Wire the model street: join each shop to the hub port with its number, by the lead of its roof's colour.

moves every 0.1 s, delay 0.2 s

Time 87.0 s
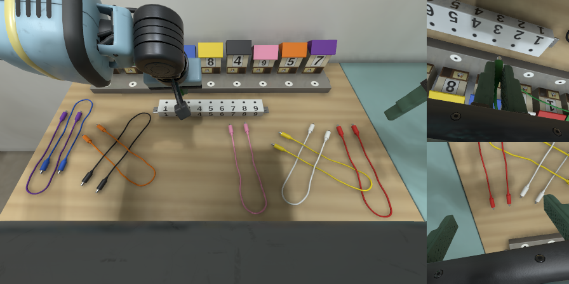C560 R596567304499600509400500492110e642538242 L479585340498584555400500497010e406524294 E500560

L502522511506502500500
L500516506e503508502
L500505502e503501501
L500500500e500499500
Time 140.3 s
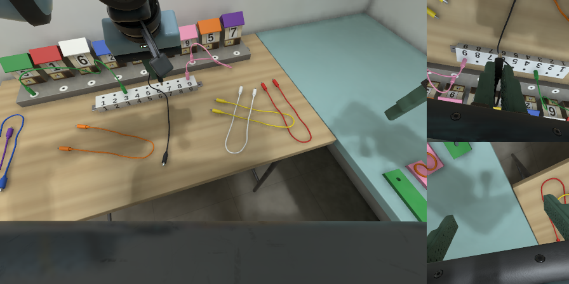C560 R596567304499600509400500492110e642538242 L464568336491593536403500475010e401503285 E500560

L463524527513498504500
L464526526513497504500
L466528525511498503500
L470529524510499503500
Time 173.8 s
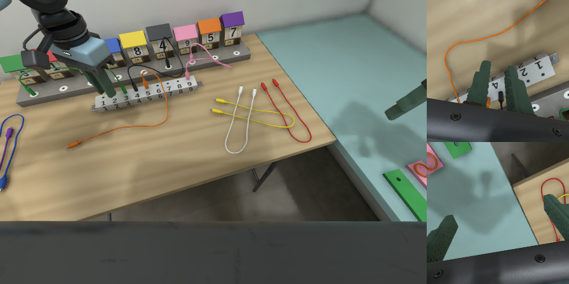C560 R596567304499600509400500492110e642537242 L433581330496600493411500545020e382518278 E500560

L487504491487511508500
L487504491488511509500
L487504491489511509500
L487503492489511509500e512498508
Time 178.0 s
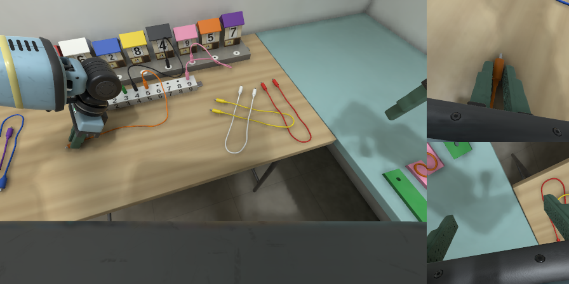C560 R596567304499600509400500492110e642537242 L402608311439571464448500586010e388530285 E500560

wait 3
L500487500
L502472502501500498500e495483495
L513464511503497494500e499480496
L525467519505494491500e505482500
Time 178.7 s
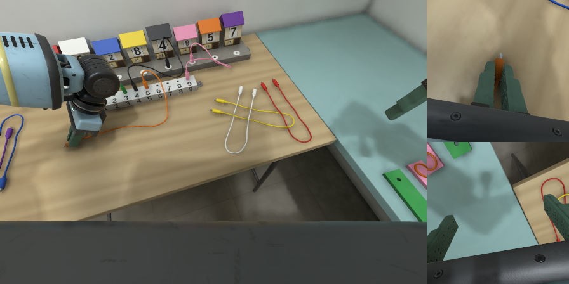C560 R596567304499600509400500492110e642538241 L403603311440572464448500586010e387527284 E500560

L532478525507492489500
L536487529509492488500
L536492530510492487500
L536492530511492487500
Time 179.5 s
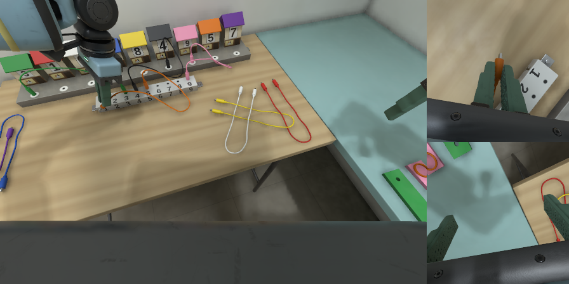C560 R596567304499600509400500492110e642537241 L434588336479595479429500571010e397521289 E500560

L536492531512491489500
L536494531513492489500
L535495532514492490500e514501507
L535496532513492491500e517500507
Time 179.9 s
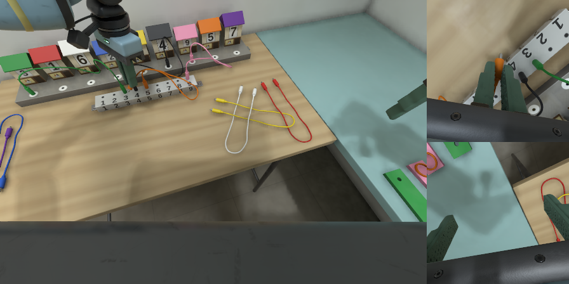C560 R596566304499600509400500492110e642537242 L448585348495600493421501562010e403522292 E500560

L535497531513492491500e517501507
L535498531514492491500
L535497532515492492500
L535497533515491492500
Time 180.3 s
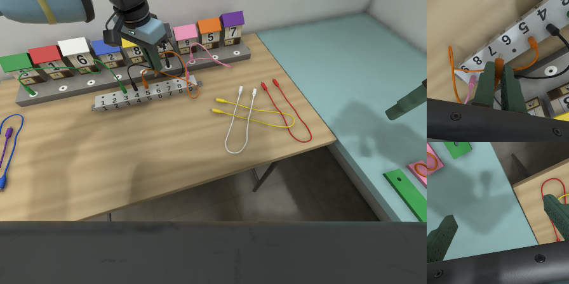C560 R596567304499600509400500492110e642537242 L463583362508599513414501552010e410523295 E500560

L535497532515491492500
L534497532515492493500e524501506
L533496533516492494500
L533496533516492494500
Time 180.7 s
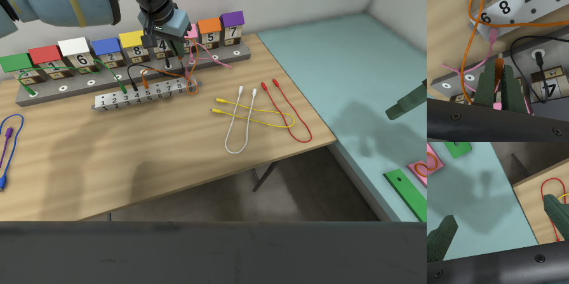C560 R596567304499600509400500492110e642537242 L478582376516592535408501540010e420525298 E500560

L533498532516492495500
L533498532516491496500
L531505531516492496500
L528516529514493496500
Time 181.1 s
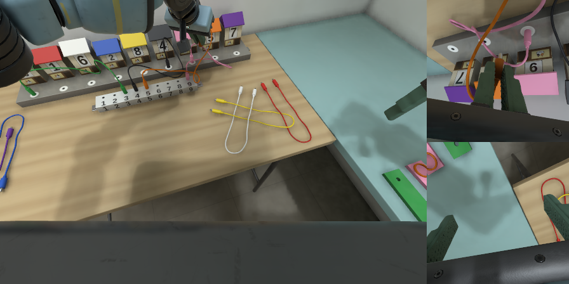C560 R596567304499600509400500492110e642538242 L493581390517580557404501528010e434528300 E500560

L517525520510495498500
L507528509
L500519503
hold
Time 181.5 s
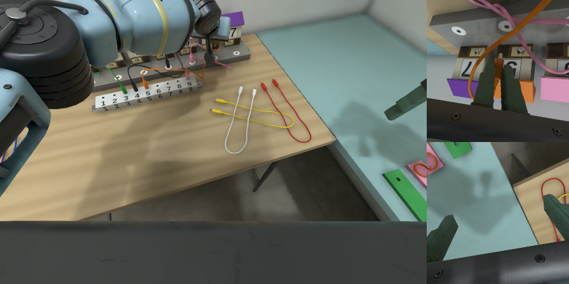C560 R596567304499600509400500492110e642538242 L501590399516570569402501521010e447538300 E500560

hold
hold
hold
hold
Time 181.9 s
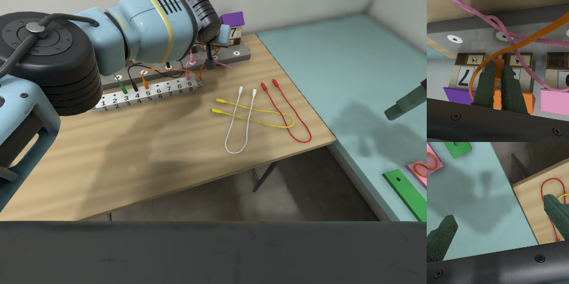C560 R596567304499600509400500492110e642538242 L501592399516570569402501521010e448539300 E500560

L499505500
L499509501
L499512501
L500512500e504504500
L500512500
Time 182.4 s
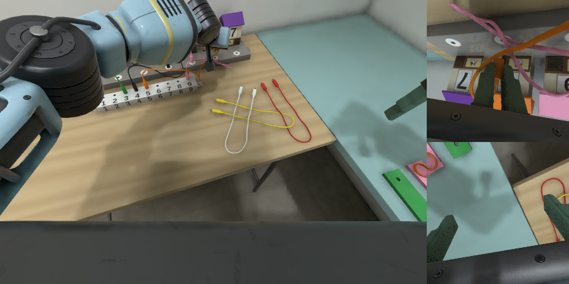C560 R596567304499600509400500492110e642538242 L500594399515570569402501521010e448541300 E500560

L500509500
L500508500
L499507500
L499506500
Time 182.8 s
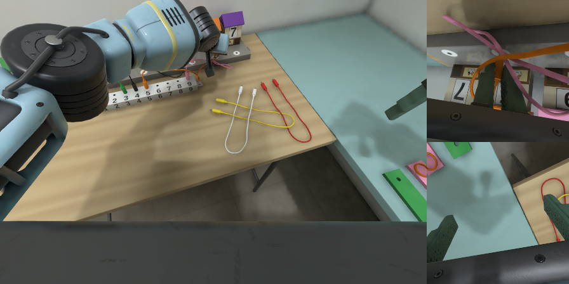C560 R596567304499600509400500492110e642537242 L500598399516570569402501521010e449543300 E500560

L499506500
hold
hold
L500510500
L500515500
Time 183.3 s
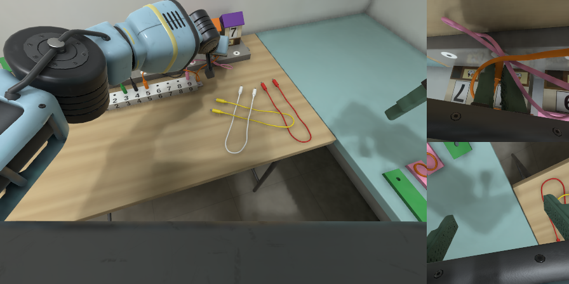C560 R596567304499600509400500492110e642538242 L501599399516570570402501521010e449543300 E500560

L499519500
L499521499
L499519499
hold
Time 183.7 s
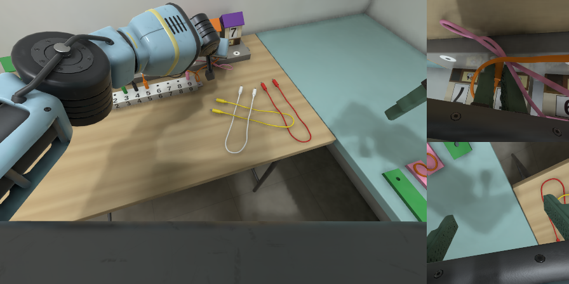C560 R596567304499600509400500492110e642538242 L501601400516569571402501521010e450545300 E500560

L499514499
L499509499
L499504499
L500500499
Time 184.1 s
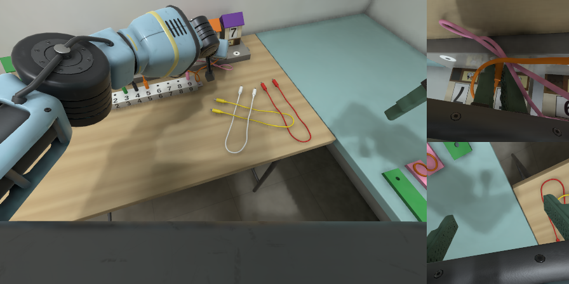C560 R596567304499600509400500492110e642538242 L501601400516568571402501521010e449544300 E500560

L500499499
hold
hold
L500499499500500500510
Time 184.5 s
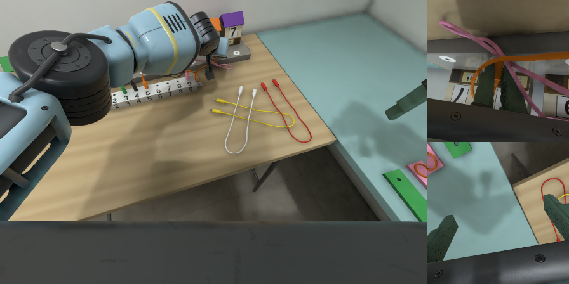C560 R596567304499600509400500492110e642537241 L500600399516570570402500521010e450544299 E500560

hold
hold
L499500500
hold
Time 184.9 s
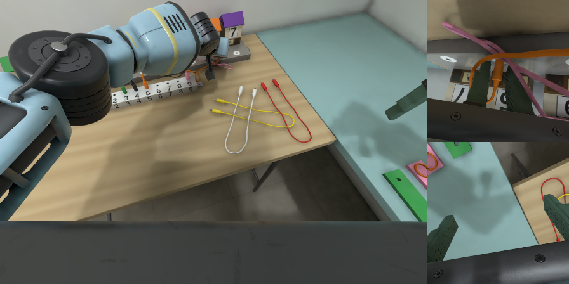C560 R596567304499600509400500492110e642537242 L501600399516570570402500521020e449544299 E500560

hold
hold
L498491490
L495482479e469469505
L493469474e466459502
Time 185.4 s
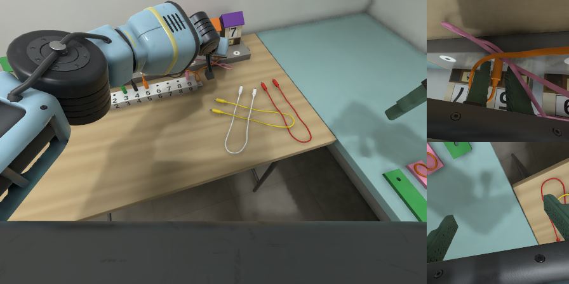C560 R596567304499600509400500492110e642537241 L500599397516570570402500521020e446542300 E500560

L493462473499500500500
L487459474497499501500
L480464474495498501500
L468477474491497501500e465474491
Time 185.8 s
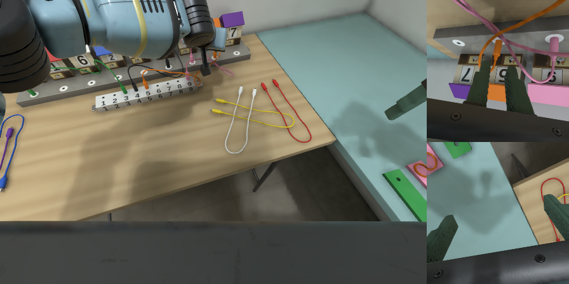C560 R596567304499600509400500492110e642538242 L496584386515571569402500521020e432525300 E500560

L458491473488496502500e464480490
L453500473486496503500e463487489
L453503472486496502500e463492488
L452504472485496502500e464495487
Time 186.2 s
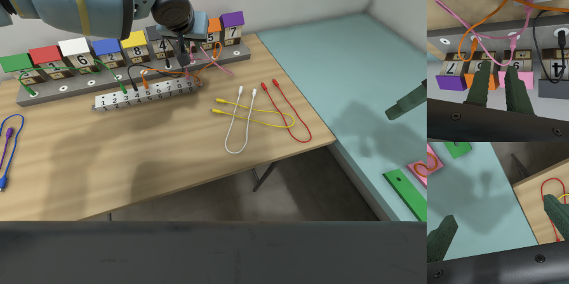C560 R596567304499600509400500492110e642538242 L480578374509581558401500515020e416516296 E500560

L452503472485496502500e466496486
L453503472486496502500e468496485
L452504472486495501500
L452502472485495501500
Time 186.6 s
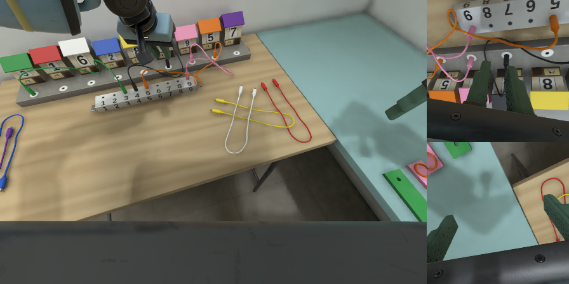C560 R596567304499600509400500492110e642537242 L459579362504591541400500509020e401514289 E500560

L452503472485496501500
L453502472486496501500e473501482
L453502472486495500500e475499481
L454501472486495500500
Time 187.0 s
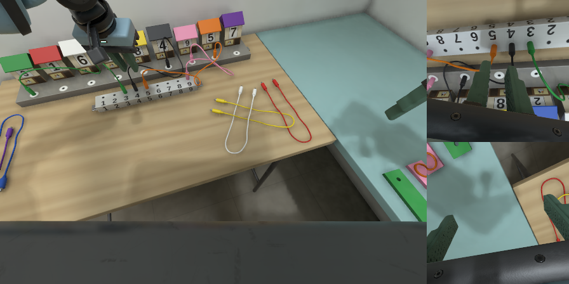C560 R596567304499600509400500492110e642537241 L438580350501598521400500503020e388515281 E500560

L454502472485496500500
L454502472486496500500
L454502472486496500500
L453501472486496499500e482505481
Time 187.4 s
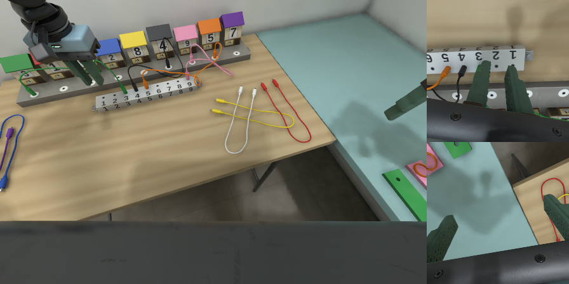C560 R596567304499600509400500492110e642538241 L418581338501600501400501496020e377517273 E500560

L454502472486495499500e485505484
L455503472486495499500e486505483
L455504473486496499500
L454503473486496499500
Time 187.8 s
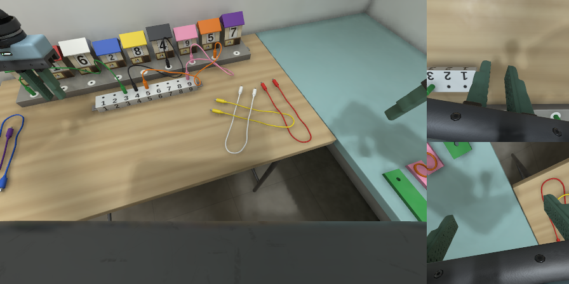C560 R596567304499600509400500492110e642537241 L396582324504597477401501488020e370519265 E500560

L455503473487496499500
L455503472487496498500
L455503472486496498500
L455503473486495498500e496506494
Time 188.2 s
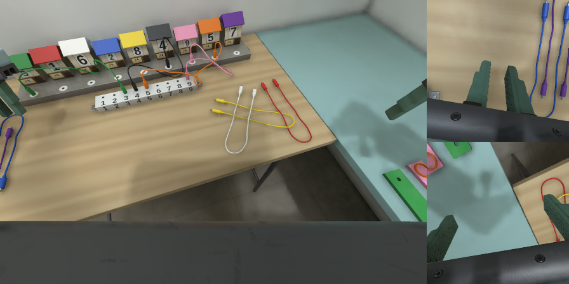C560 R596567304499600509400500492110e642537242 L378583313508592461402501483020e365523259 E500560

L456503473486496498500e499503498
L458506472486496497500
L462511473486495497500
L475518479487496497500e506512511
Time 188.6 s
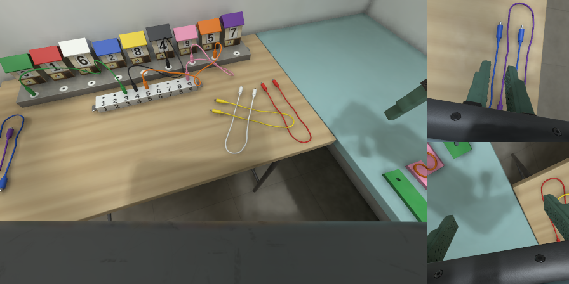C560 R596567304499600509400500492110e642537242 L359585301515581443403501476020e364526258 E500560

L490523485489497498500e507512514
L499516493494499499500e505506509
L501506498498500500500e502503503
Le500501501
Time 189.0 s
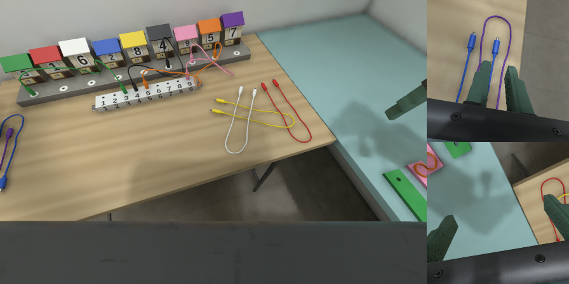C560 R596567304499600509400500492110e642537241 L352593294521570432404501471020e366531262 E500560

hold
L500501499500500500497
L502503492
L506506484
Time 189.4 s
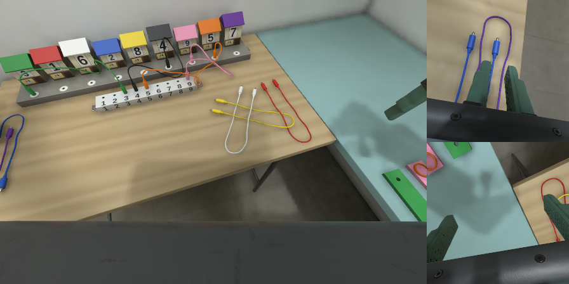C560 R596567304499600509400500492110e642538242 L353593294521570432404500471017e366532262 E500560

L509508477
L510510474
L508515478
L506520484
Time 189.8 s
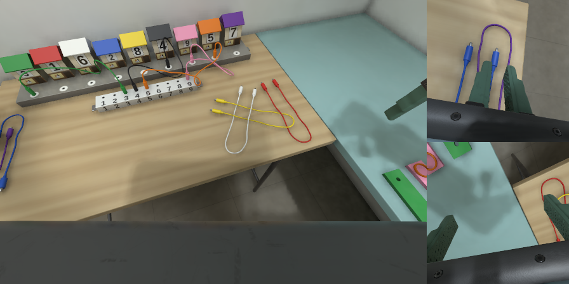C560 R596567304499600509400500492110e642538242 L356598284521571432404500471017e360532252 E500560

L503521490
L501520495e500509499
L501516499e500511500
L500512499
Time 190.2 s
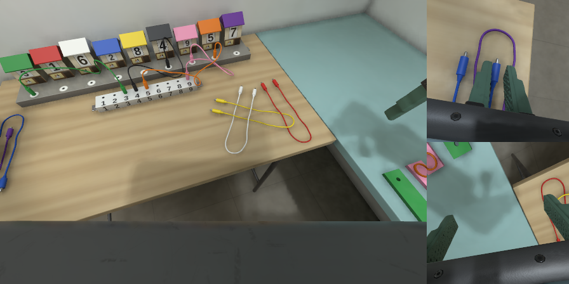C560 R596567304499600509400500492110e642538242 L358606280521571432404500471017e359536248 E500560

L500506499
hold
hold
L500502500
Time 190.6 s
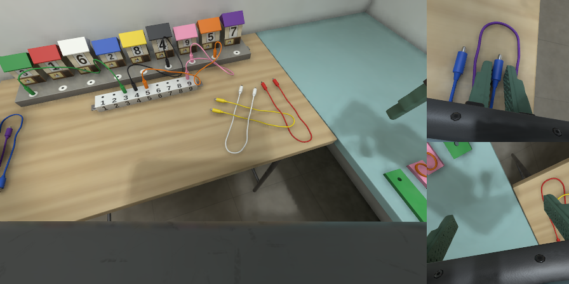C560 R596566304499600509400500492110e642537242 L358608280521571432404500471017e359537248 E500560

hold
L500503500
hold
hold
L500503500500500501483
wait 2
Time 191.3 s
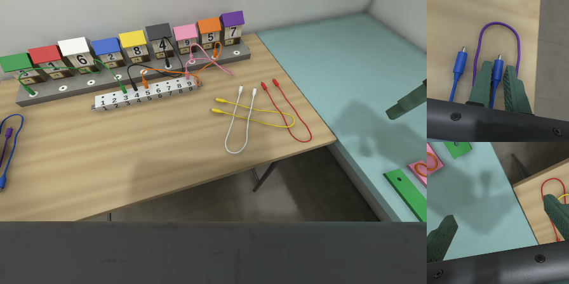C560 R596566304499600509400500492110e642537242 L358608280521570432404501471015e359537249 E500560

hold
hold
hold
L499487500
L500471502502500501500
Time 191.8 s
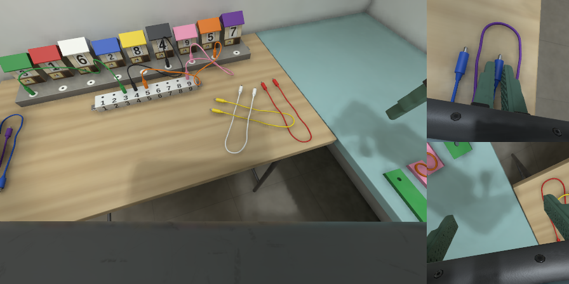C560 R596566304499600509400500492110e642537242 L358608280521570432404500471010e359537249 E500560

L508464512506500502500
L516466522510500503500
L521475530514500504500
L523485534516500504500
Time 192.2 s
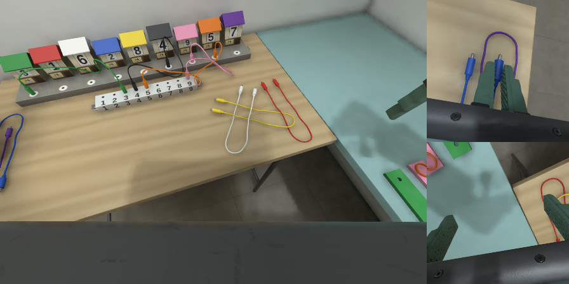C560 R596566304499600509400500492110e642537242 L361595285518577439404500471010e357533244 E500560

L524491536516500505500e503491506
L524492536517499505500e503490506
L524492536517499505500e504490508
L524492536517500505500
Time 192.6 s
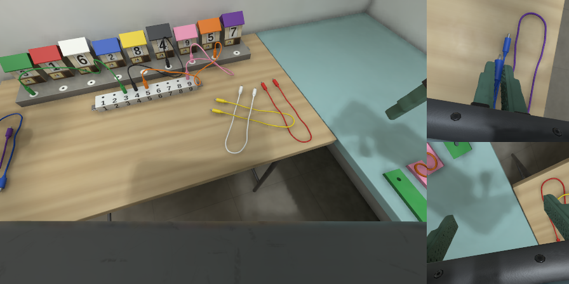C560 R596567304499600509400500492110e642538242 L371590300512591459404500471010e358530246 E500560

L523492536517500505500
L523492536517500505500
L523493536517500505500
L524494536517500505500
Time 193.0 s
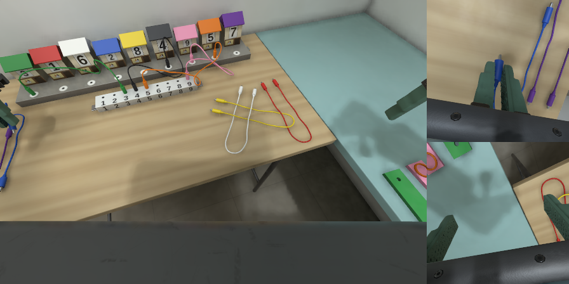C560 R596567304499600509400500492110e642537242 L382586316505599484405499470010e360527251 E500560

L524496536517500505500e507493512
L523497536517500505500e508492513
L523497536517500505500e509495515
L524497536517500505500e510494515
